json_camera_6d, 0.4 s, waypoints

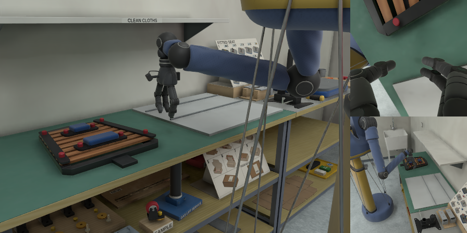R -30 -18 1263, 0 96 28, -36 -27 89, 60, tips 0 -43 167, 15 40 169, -15 40 169. Base. Camera 1199, 0 -96 -28
{"arm": {"position": [-0.030, -0.018, 1.263], "rotation": [-0.932, 0.100, -0.350, -0.364, -0.265, 0.893], "gripper": 0.060, "thumb": [0.000, -0.043, 0.167], "index": [0.015, 0.040, 0.169], "middle": [-0.015, 0.040, 0.169]}, "base": [0.000, 0.000, 0.000]}

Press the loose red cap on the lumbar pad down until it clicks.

{"done": true}
